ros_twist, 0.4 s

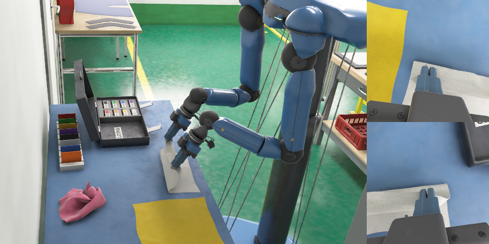R 421 -107 116, 51 0 -86, 0 -100 0, 2. L 432 92 117, 51 0 -86, 0 -100 1, 2. Base. Camera 792 1426 1102, -23 -83 -50, -97 23 8

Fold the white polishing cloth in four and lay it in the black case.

right_twist: {linear: {x: -0.104, y: 0.006, z: -0.071}, angular: {x: -0.02, y: -0.31, z: 0.01}}
right_gripper: {position: 0.000}
left_twist: {linear: {x: -0.104, y: 0.007, z: -0.072}, angular: {x: 0.00, y: -0.31, z: 0.00}}
left_gripper: {position: 0.000}
cmd_vel: {linear: {x: 0.000, y: 0.000}, angular: {z: 0.000}}
